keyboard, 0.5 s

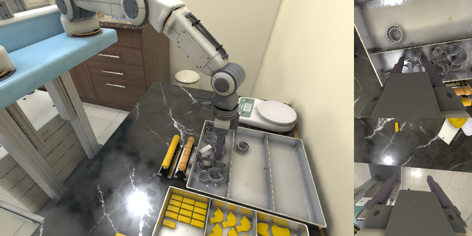R -299 230 88, 0 100 0, -29 0 -96, 80. L 145 457 388, 8 100 -3, -35 0 -94, 50. Camera 473, 0 65 76, 100 -1 0

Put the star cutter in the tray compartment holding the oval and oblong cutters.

L> a10 r83 w8 j1 z30
